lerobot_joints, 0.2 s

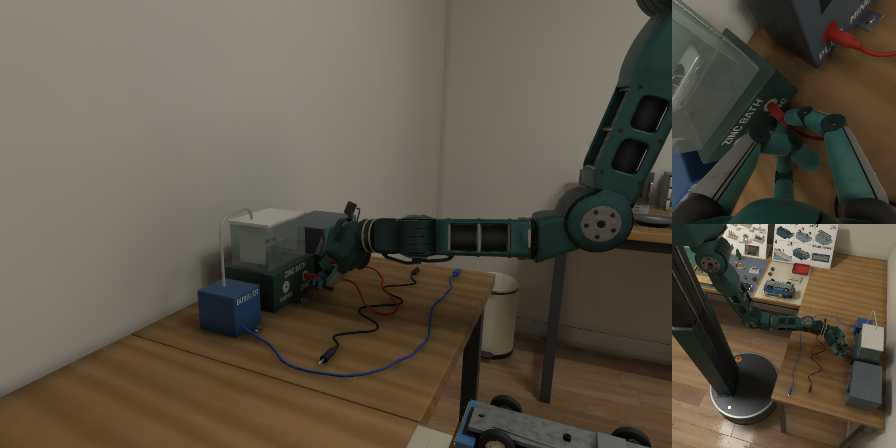R joints -1 8 80 105 17 60, 619 -77 45, 62 -36 -70, -75 -1 -66, 16, tips 0 29 104, 8 5 149, -9 5 150. Torso joints 703. Base. Camera 373 749 354, 24 -94 -23, -97 -25 -1
{"j1.pos": -0.9, "j2.pos": 7.9, "j3.pos": 80.0, "j4.pos": 105.0, "j5.pos": 16.9, "j6.pos": 60.0, "grip.pos": 11, "thumb_x.pos": 0.0, "thumb_y.pos": 28.6, "thumb_z.pos": 104.3, "index_x.pos": 8.4, "index_y.pos": 4.8, "index_z.pos": 149.3, "middle_x.pos": -9.4, "middle_y.pos": 5.4, "middle_z.pos": 150.0, "t1.pos": 702.5, "forward.pos": 0.0, "left.pos": 0.0, "turn_left.pos": 0.0}

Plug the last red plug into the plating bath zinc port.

{"j1.pos": -1.1, "j2.pos": 7.8, "j3.pos": 80.1, "j4.pos": 104.6, "j5.pos": 17.1, "j6.pos": 60.4, "grip.pos": 1, "thumb_x.pos": 0.0, "thumb_y.pos": 28.7, "thumb_z.pos": 104.2, "index_x.pos": -5.0, "index_y.pos": -3.2, "index_z.pos": 140.2, "middle_x.pos": 4.8, "middle_y.pos": -3.1, "middle_z.pos": 140.7, "t1.pos": 702.5, "forward.pos": 0.0, "left.pos": 0.0, "turn_left.pos": 0.0}
